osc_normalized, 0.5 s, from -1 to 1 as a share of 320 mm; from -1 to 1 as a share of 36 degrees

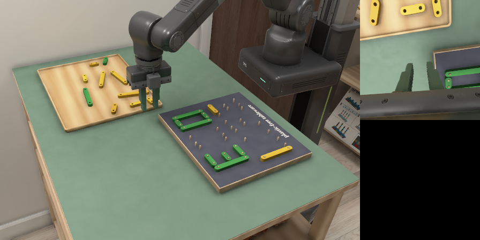R 656 201 67, 0 0 -100, -100 -3 0, 24. Base. Camera 933 1029 654, -33 -74 -59, -92 39 3

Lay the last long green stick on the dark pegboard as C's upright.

[0.266, -0.354, 0.000, 0.001, -0.003, -0.054, 0.57, 0.000, 0.000, 0.000]
